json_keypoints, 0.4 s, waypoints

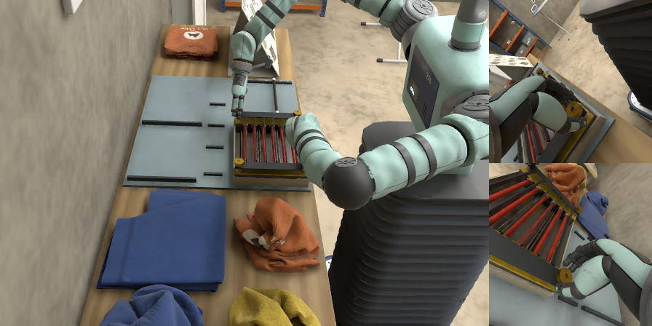R 526 -239 84, 2 0 -100, 25 97 0, 28, tips 11 18 104, 20 59 105, 5 58 105. L 346 1 81, -1 1 -100, 25 97 1, 26, tips 14 -20 105, 20 -59 106, 5 -59 105. Base. Camera 563 979 927, -4 -75 -66, -100 1 5
{"right": {"points": [524.3, -238.1, 203.7, 520.2, -261.9, 83.8, 532.1, -215.3, 83.7], "thumb": [11.2, 17.5, 104.2], "index": [20.2, 58.7, 105.2], "middle": [4.8, 57.9, 105.2]}, "left": {"points": [346.6, -0.1, 201.3, 351.7, 23.7, 81.6, 340.2, -21.1, 81.1], "thumb": [14.3, -20.1, 104.5], "index": [20.0, -58.8, 105.6], "middle": [4.5, -59.1, 105.3]}, "base": [0.0, 0.0, 0.000]}

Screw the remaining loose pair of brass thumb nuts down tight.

{"right": {"points": [524.6, -241.3, 203.2, 531.7, -261.0, 83.3, 519.2, -222.5, 83.1], "thumb": [13.1, 21.6, 104.2], "index": [20.3, 54.6, 105.4], "middle": [5.5, 53.8, 105.4]}, "left": {"points": [346.5, -0.4, 203.9, 341.4, 11.2, 83.9, 349.2, -12.6, 83.9], "thumb": [12.7, -23.7, 103.7], "index": [20.0, -52.7, 105.6], "middle": [5.3, -55.5, 104.6]}, "base": [-0.1, 0.1, 0.000]}
